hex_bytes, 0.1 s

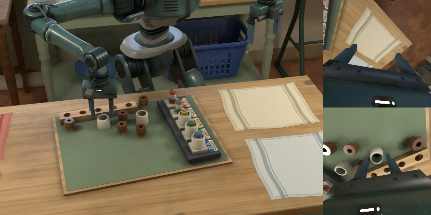R -219 966 1384, -1 100 0, -100 -1 -1, 51. L 333 777 1566, 0 100 0, 81 0 59, 110. Base. Camera 1849, -1 56 83, 100 2 0

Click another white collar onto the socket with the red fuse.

80080085080F7FD80E89B800800800800800800000800800800
